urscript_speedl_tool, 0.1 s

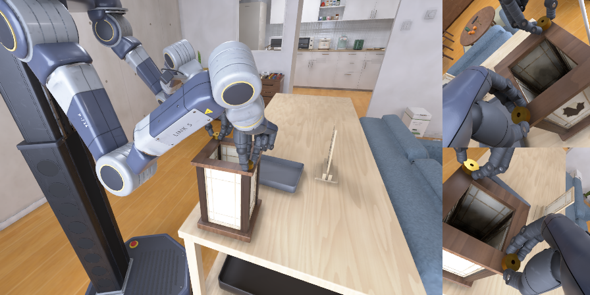R 51 262 415, 0 100 0, 44 0 90, 17, tips 14 30 124, 24 63 126, 6 62 124, -10 43 56, -22 42 51. L -22 263 575, 0 100 0, -90 0 44, 18, tips 15 -30 124, 24 -62 126, 5 -63 125, -10 -43 56, -22 -42 51. Base. Camera 512, -2 47 88, 100 3 0

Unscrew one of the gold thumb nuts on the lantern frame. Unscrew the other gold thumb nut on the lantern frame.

speedl(in_tool([0.000, 0.000, 0.000, -0.02, -0.04, -1.54]), a=5) # right
rq_move(248) # right
set_thumb([0.000, 0.000, 0.000]) # right
set_index([0.000, 0.000, 0.000]) # right
set_middle([0.000, 0.000, 0.000]) # right
set_ring([0.000, 0.000, 0.000]) # right
set_little([0.000, 0.000, 0.000]) # right
speedl(in_tool([0.000, 0.000, 0.000, 0.02, 0.03, -1.56]), a=5) # left
rq_move(248) # left
set_thumb([0.000, 0.000, 0.000]) # left
set_index([0.000, 0.000, 0.000]) # left
set_middle([0.000, 0.000, 0.000]) # left
set_ring([0.000, 0.000, 0.000]) # left
set_little([0.000, 0.000, 0.000]) # left
set_base([0.000, 0.000, 0.00])
